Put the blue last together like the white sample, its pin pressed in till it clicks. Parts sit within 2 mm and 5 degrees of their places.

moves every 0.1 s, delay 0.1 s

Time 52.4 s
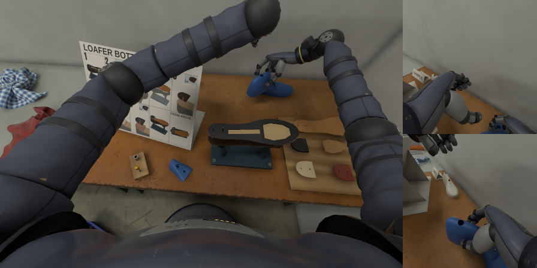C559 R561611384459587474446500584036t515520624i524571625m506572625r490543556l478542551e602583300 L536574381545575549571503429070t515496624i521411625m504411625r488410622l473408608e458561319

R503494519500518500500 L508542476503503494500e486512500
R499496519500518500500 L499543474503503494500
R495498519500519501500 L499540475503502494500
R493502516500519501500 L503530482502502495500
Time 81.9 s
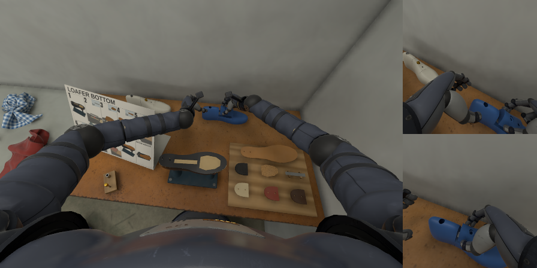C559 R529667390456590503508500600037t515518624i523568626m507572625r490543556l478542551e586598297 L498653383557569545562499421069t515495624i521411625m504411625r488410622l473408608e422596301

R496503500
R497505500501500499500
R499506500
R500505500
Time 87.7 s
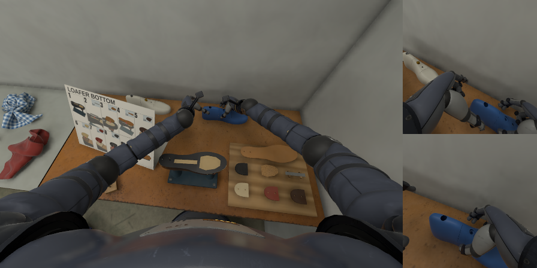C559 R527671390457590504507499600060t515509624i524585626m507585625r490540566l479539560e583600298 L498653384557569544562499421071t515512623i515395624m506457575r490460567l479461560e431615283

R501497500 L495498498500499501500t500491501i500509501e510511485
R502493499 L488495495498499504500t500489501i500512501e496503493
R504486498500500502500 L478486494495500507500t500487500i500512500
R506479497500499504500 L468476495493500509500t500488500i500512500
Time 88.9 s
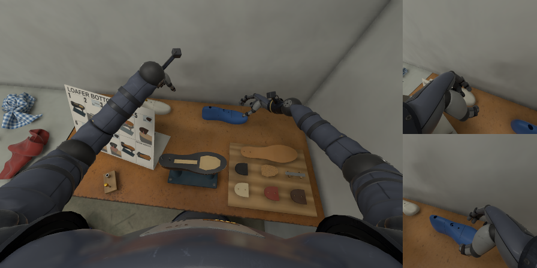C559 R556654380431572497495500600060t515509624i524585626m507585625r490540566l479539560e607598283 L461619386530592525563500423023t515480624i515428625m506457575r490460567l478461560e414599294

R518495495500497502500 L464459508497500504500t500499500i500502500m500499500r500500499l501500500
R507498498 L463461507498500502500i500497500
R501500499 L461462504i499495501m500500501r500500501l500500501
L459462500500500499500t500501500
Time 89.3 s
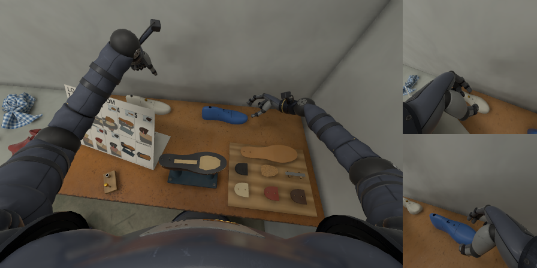C559 R560653379430571495493500600060t515509624i524585626m507585625r490540566l479539560e608598281 L445601388527594522563500423021t515479624i515428625m506456574r490460566l479461560e407590297

L459464496502499498500e474483493
L458467491503499496500
L457471484505500495500
L456479477505500493500
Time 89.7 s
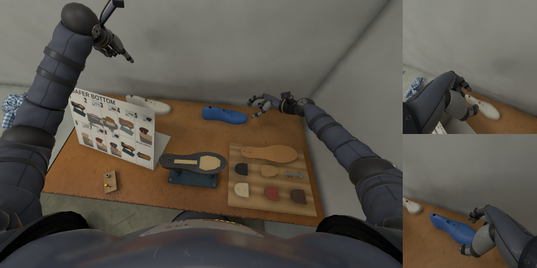C559 R560653379430571495493500600060t515509624i524585626m507585625r490540566l479539560e608598281 L427587384531591526564500423021t515479624i515428625m506457574r490460566l478461560e395585291

L457487470506500492500
L460495463507500491500
L466502459507499491500
L473508459506499492500
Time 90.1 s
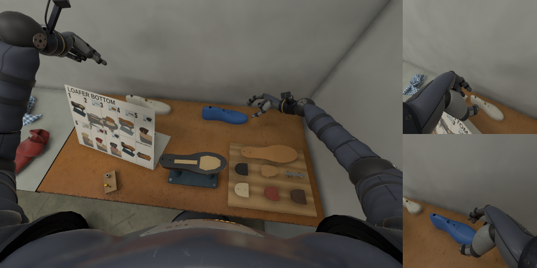C559 R560653379430571495493500600060t515509624i524585626m507585625r490540566l479539560e608598281 L411584369542583536564500424021t515479624i515428625m506457574r490460566l478461560e380586269

L479513461506500493500e484509440
L481518459504501494500e497520442
L482524456502500496500e506525442
L484527455e511524444
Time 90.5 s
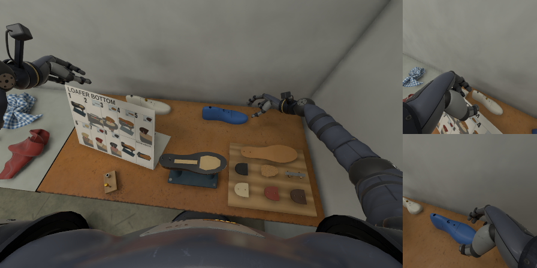C559 R560653379430571495493500600060t515509624i524585626m507585625r490540566l479539560e608598281 L403591351549577541564500423021t515479624i515428625m506457574r490460566l478461560e378593243

L486529454
L488531455
L490533455
L492535457
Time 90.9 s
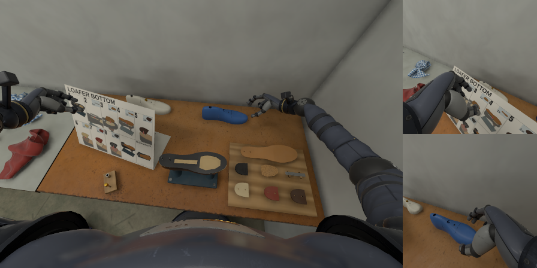C559 R560653379430571495493500600060t515509624i524585626m507585625r490540566l479539560e608598281 L398603332549577542565500424021t515479624i515428625m506457574r490460566l478461560e387602219

L494536458
L495537459
L496538459
L497538460
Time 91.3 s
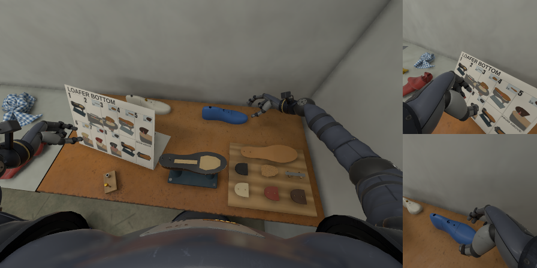C559 R560653379430571495493500600060t515509624i524585626m507585625r490540566l479539560e608598281 L396619314549577541565500424021t515479624i515428625m506457574r490460566l478461560e402605198

L499539461
L500541463
L501542465
L502544468
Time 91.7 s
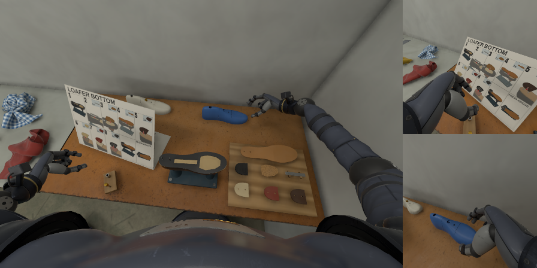C559 R560653379430571495493500600060t515509624i524585626m507585625r490540566l479539560e608598281 L396636297549577541565500424021t515479624i515428625m506457574r490460566l478461560e416601183

L504545471
L506545477
L507543484
L506533493
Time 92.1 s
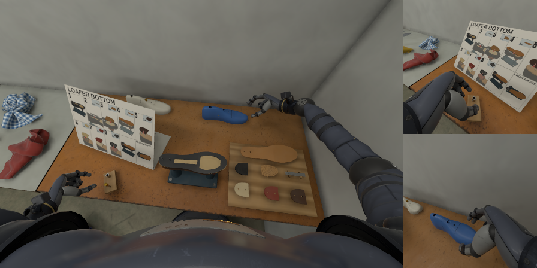C559 R560653379430571495493500600060t515509624i524585626m507585625r490540566l479539560e608598282 L399656287549577541565500424021t515479624i515428625m506457574r490460566l478461560e423600179

L504521499
L502509501
L501503500
hold
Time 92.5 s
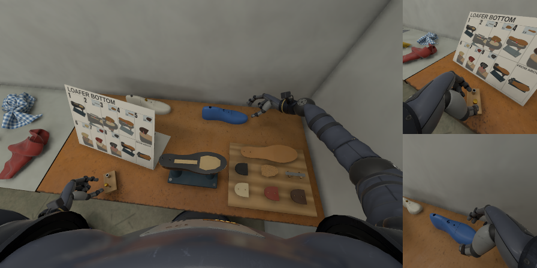C559 R560653379430571495493500600060t515509624i524585626m507585625r490540566l479539560e608598281 L400662287549577541564500424021t515479624i515428625m506457574r490460566l478461560e424601180

hold
L501504501t500496500i500505500
L503510503t500495500
L504515504i500506500
L505516504t500496500i500506500
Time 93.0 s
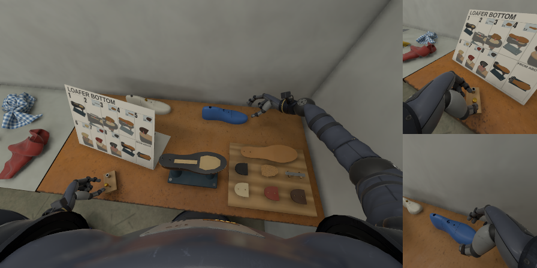C559 R560653379430571495493500600060t515509624i524585626m507585625r490540566l479539560e608598281 L401665288549577541564500424015t515474624i515433626m506457574r490460566l478461560e425603181

L504513503t500497500i500506500
L503509501t500497500i501506500
L501504501t500496500i501506500
Li501506500
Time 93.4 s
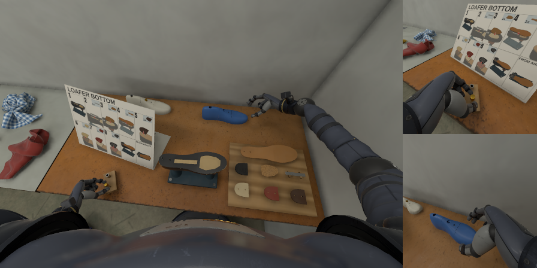C559 R560653379430571495493500600060t515509624i524585626m507585625r490540566l479539560e608598281 L402669289549577541564500424007t515471624i516440626m506457574r490460566l478461560e425605183

Lt499496500i500506500
Lt499496500i500506500
Lt500499500i500503499
Lt501495498i501507497m500500499r500500499l501500499
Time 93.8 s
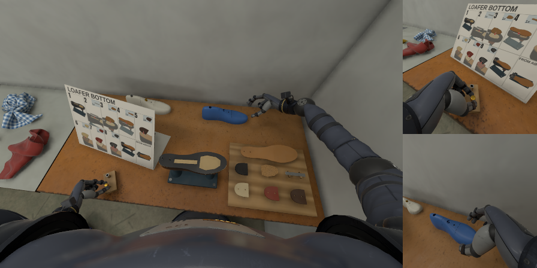C559 R560653379430571495493500600060t515509624i524585626m507585625r490540566l479539560e608598281 L402669289549577541564500424003t515469625i516444627m506457574r490460566l478461560e425605183

Lt501491497i502510495m500500497r500500497l501500497
Lt501487496i501507496
Lt502485496i502509496m500500497r500500497l501500497
Lt501488497i501509497m500500497r500500497l501500497
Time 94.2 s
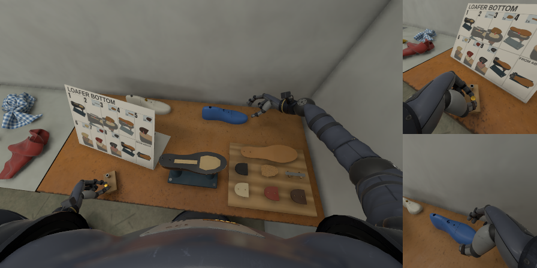C559 R560653379430571495493500600060t515509624i524585626m507585625r490540566l479539560e608598281 L402670289549577541564500424002t515468624i516445626m506457571r490460563l479461557e425605183

Lt501490498i502511497m500500497r500500497
Li502513496m500500497r500500497l500500498
Lm500500497r500500497l500500498
hold
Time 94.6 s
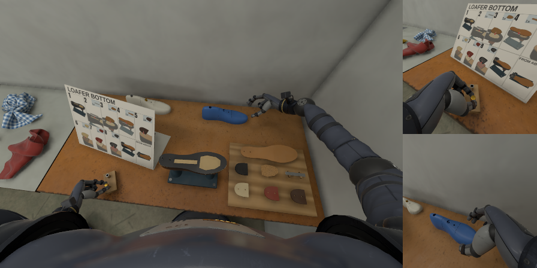C559 R560653379430571495493500600060t515509624i524585626m507585625r490540566l479539560e608598281 L402669289549577541564500424002t515468624i516445626m506457567r490460559l479461554e425605183

Lt501489497i502511496m500500497r500499498l500499498
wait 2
Lm500499498r500499499l500499499
hold
L500501499
Lm500499499r499499499l500499499
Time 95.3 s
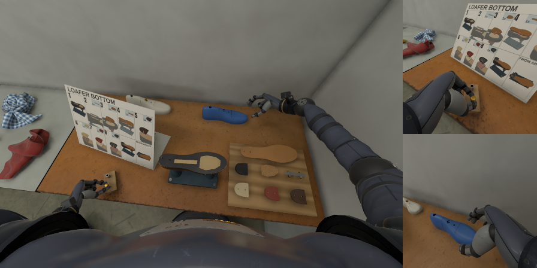C559 R560653379430571495493500600060t515509624i524585626m507585625r490540566l479539560e608598281 L402670289549577541564500424003t515468624i516445626m506455563r490459557l478459551e425605183

hold
hold
L500496500
L500489500
L498478502
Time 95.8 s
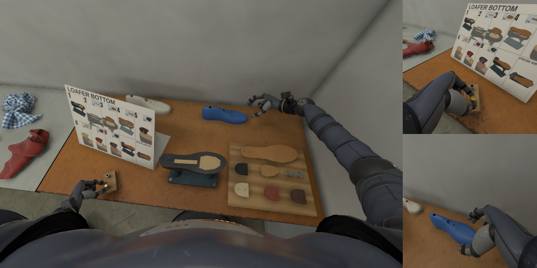C559 R560653379430571495493500600060t515509624i524585626m507585625r490540566l479539560e608598281 L402668289549577541565500424003t515468624i516445626m506455562r490458556l478458550e425604182

L496468505
L493459510
L489454516
L487453521t502488497r500499500
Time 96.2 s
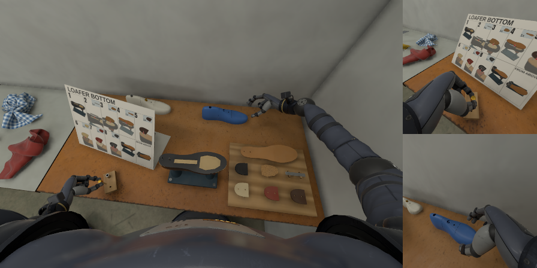C559 R560653379430571495493500600060t515509624i524585626m507585625r490540566l479539560e608598281 L399654292549577541565500424003t515468624i516445626m506455562r490458556l478458550e421602182

R500500500 L487453524i502512496
L489453526
L491453527500500501500
L493454529
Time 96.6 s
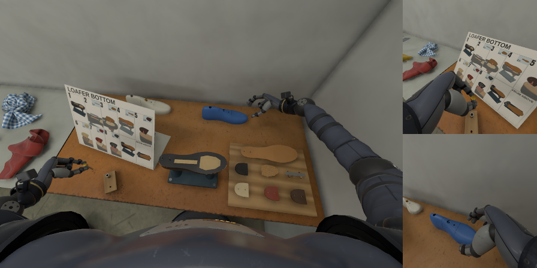C559 R560653379430571495493500600060t515509624i524585626m507585625r490540566l479539560e608598281 L394633302549577541565500424003t516468625i517445626m506455562r490457556l478458550e410602189

L495455530
L499456532499501501500
L502457533
L507459535
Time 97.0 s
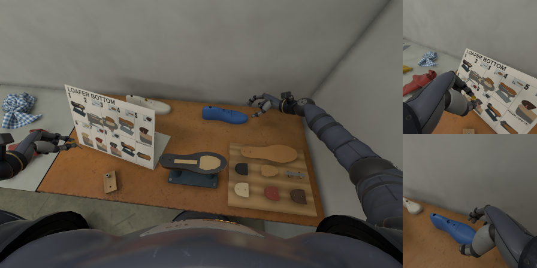C559 R560653379430571495493500600060t515509624i524585626m507585625r490540566l479539560e608598281 L392614315548578540564500423003t516468625i517445626m506455562r490457556l478458550e395601204

L512462536
L518465537
L523468537
L529472537
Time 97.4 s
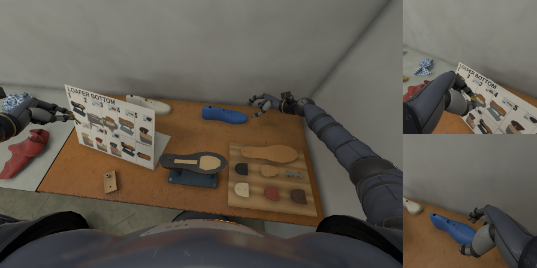C559 R560653379430571495493500600060t515509624i524585626m507585625r490540566l479539560e608598281 L398598331548578540564500423003t516468625i517445626m506455562r490457556l478458550e381595224

L533477536
L537483534
L540488531500500500500
L542494529e505497552
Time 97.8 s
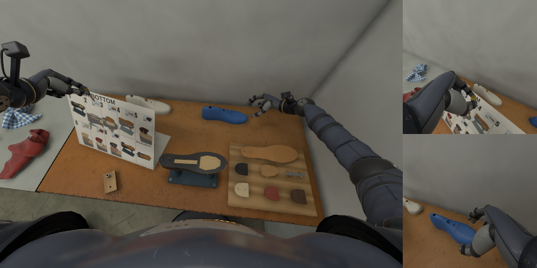C559 R560653379430571495493500600060t515509624i524585626m507585625r490540566l479539560e608598281 L413589347547579539564500423003t516468625i517445626m506455562r490457556l478458550e373585245

L545498528e519514553
L549501527
L550504525501500500500
L550508523
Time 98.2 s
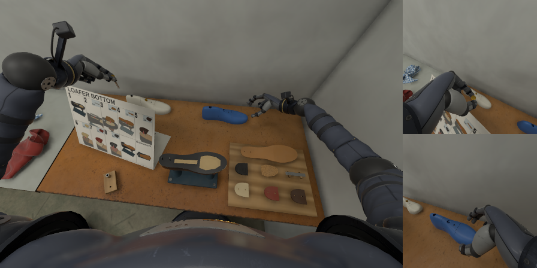C559 R560653379430571495493500600060t515509624i524585626m507585625r490540566l479539560e608598281 L432588359548579539564500423003t516468625i517445626m506455562r490457556l478458550e383592268

L550510521
L550512519
L549515518
L549517516501500499500e536512522
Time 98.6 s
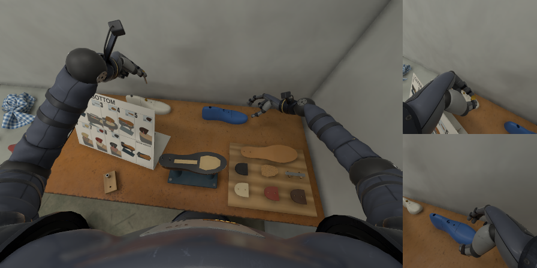C559 R560653379430571495493500600060t515509624i524585626m507585625r490540566l479539560e608598281 L453593369547579540564500423003t516468625i517445626m506455562r490457556l478458550e400599283

L549519515e535510519
L548520514
L547522513
L547524512501500499500
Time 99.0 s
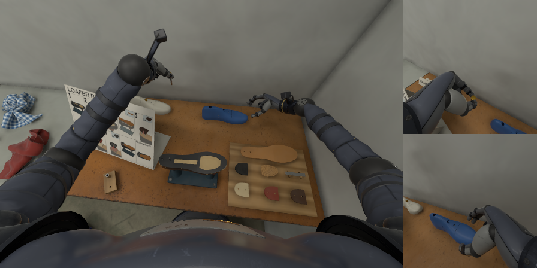C559 R560653379430571495493500600060t515509624i524585626m507585625r490540566l479539560e608598281 L474602376548578540564500423003t516468625i517445626m506455562r490457556l478458550e416604290

L546525511
L546527510501500499500e535506507
L545528510e534504506
L544530509e535504504
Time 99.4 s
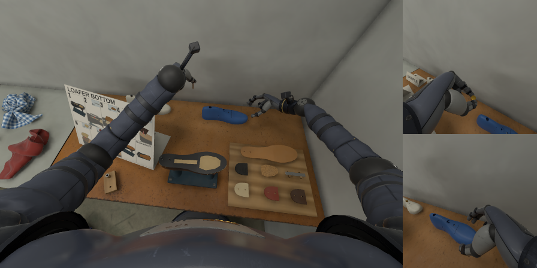C559 R560653379430571495493500600060t515509624i524585626m507585625r490540566l479539560e608598281 L494613381549577541564500423003t516468625i517445626m506455562r490457556l478458550e432607294

L543531508e536503502
L541533507e535502501
L540535507e535501500
L538538506e532497502
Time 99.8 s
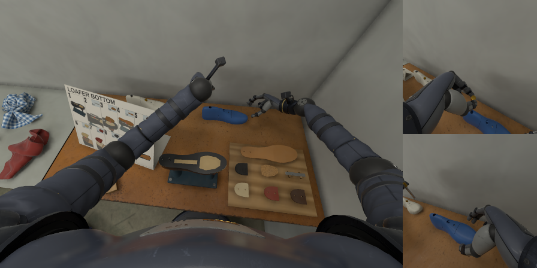C559 R560653379430571495493500600060t515509624i524585626m507585625r490540566l479539560e608598281 L513627385549577541564500423003t516468625i517445626m506455562r490457556l478458550e447607295

L534541505e526489508
L526543503e519485512
L518542502e516485511
L509532502e511489508
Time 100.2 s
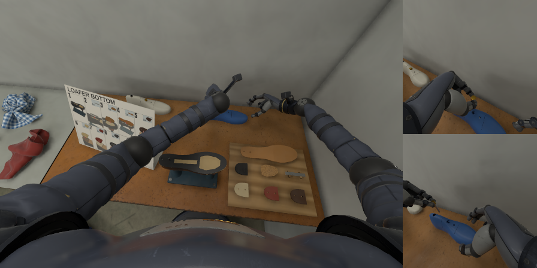C559 R560653379430571495493500600060t515509624i524585626m507585625r490540566l479539560e608598281 L527645387549577541564501423003t516468625i517445626m506455562r490457556l478458550e457602299

L502520501e506492506
L499510500e501496503
Le500498501
L499500500
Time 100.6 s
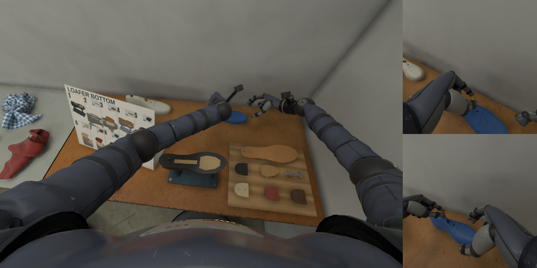C559 R560653379430571495493500600060t515509624i524585626m507585625r490540566l479539560e608598281 L529653388549577541564500423003t516468625i517445626m506455562r490457556l478458550e459600300

hold
hold
L500500500499500499500
L499501501498500498500e497497504
L498502502498500498500e496494506
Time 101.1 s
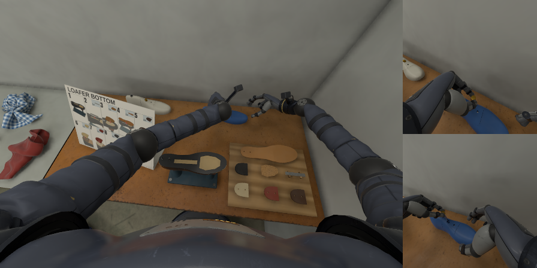C559 R560653379430571495493500600060t515509624i524585626m507585625r490540566l479539560e608598281 L529653388550577541564499423003t516468625i517445626m506455562r490457556l478458550e458599301

L497502502497500497500e496495505
L498503501497500497500
L499504501498500498500e499496503
L500506500e501495504
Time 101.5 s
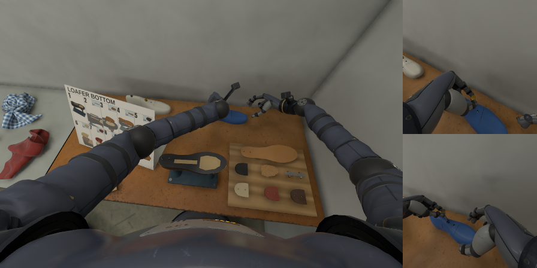C559 R560653379430571495493500600060t515509624i524585626m507585625r490540566l479539560e608598281 L528654389553576538564493424003t516468625i517445626m506455562r490457556l478458550e457598303

L500506500e502496503
L500507499e502498502
L500506500e502497502
L500504500e502497502
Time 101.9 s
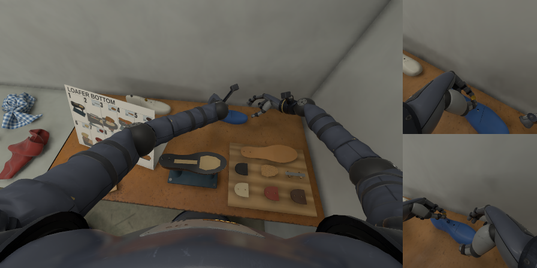C559 R560653379430571495493500600060t515509624i524585626m507585625r490540566l479539560e608598281 L528657389553576538564493424003t516468625i517445626m506455562r490457556l478458550e458596304

L499504500e502497501
hold
hold
hold
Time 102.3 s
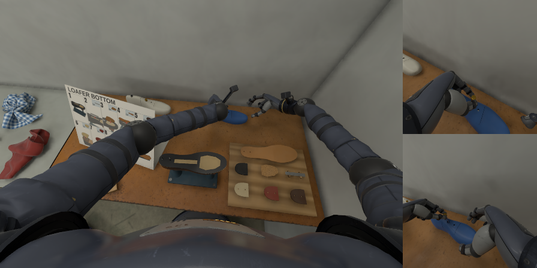C559 R560653379430571495493500600060t515509624i524585626m507585625r490540566l479539560e608598282 L528658389553576538564493424003t517468625i517445626m506455562r490457556l478458550e459595304

hold
L500501499
L500498499
L500493500
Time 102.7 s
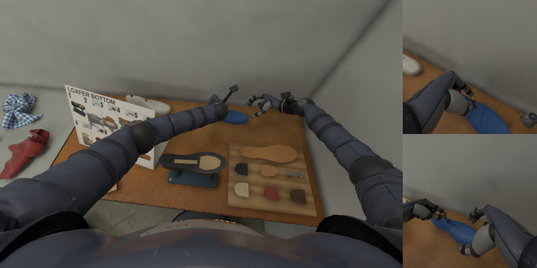C559 R560653379430571495493500600060t515509624i524585626m507585625r490540566l479539560e608598281 L528657389553576538564493424003t516468625i517445626m506455562r490457556l478458550e458595304

L500489500t500490497i501511496
L500489500t500491498i501509497m500500501l500500501
L499492500m500501501
Lm500501502r500500501
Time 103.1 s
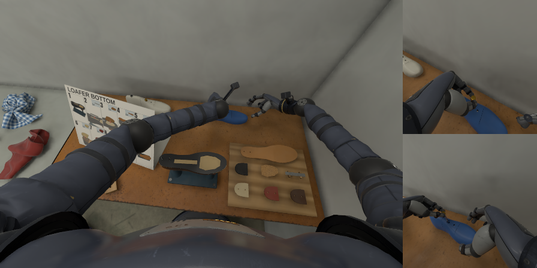C559 R560653379430571495493500600060t515509624i524585626m507585625r490540566l479539560e608598281 L528653389553576538564493424003t515468625i516445626m506455563r490457556l478458551e456594305

L500499500
hold
hold
L500495500
L499491500499501501500
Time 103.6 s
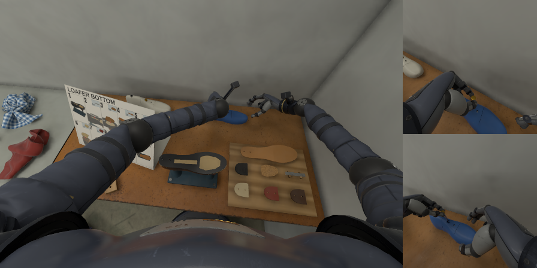C559 R560653379430571495493500600060t515509624i524585626m507585625r490540566l479539560e608598281 L528653389553576537564493424003t515468625i516445626m506456564r490457557l478458551e456594305

L495487503499505503500
L490485506499509504500
L487487509499512505500e480486511
L488493510498515507500
